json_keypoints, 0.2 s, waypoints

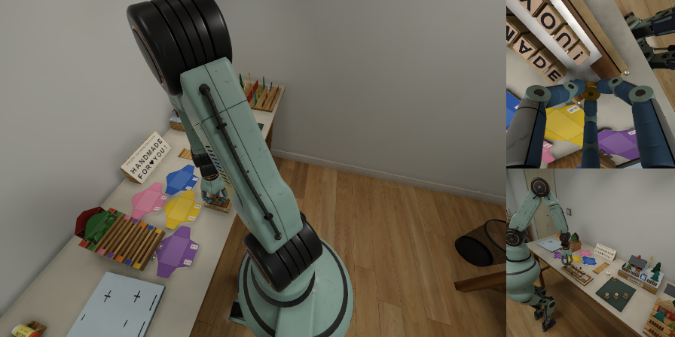R 249 -209 57, 0 0 -100, -36 93 0, 18, tips 0 -16 146, 15 8 145, -15 9 146. Base. Head -73 51. Camera -6 137 728, 18 -61 -77, -96 -29 0
{"arm": {"points": [248.4, -208.6, 177.4, 255.6, -226.4, 57.4, 242.0, -190.9, 57.4], "thumb": [0.0, -16.3, 145.6], "index": [14.8, 8.4, 145.4], "middle": [-15.4, 8.7, 145.6]}, "base": [0.0, 0.0, 0.000], "head": [-1.279, 0.882]}

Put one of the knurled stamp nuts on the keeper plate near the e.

{"arm": {"points": [248.4, -209.1, 173.5, 253.1, -219.9, 53.5, 244.9, -198.4, 53.4], "thumb": [0.0, 3.2, 135.2], "index": [-9.0, -5.6, 129.5], "middle": [9.4, -5.5, 129.4]}, "base": [0.1, -0.2, 0.000], "head": [-1.277, 0.882]}
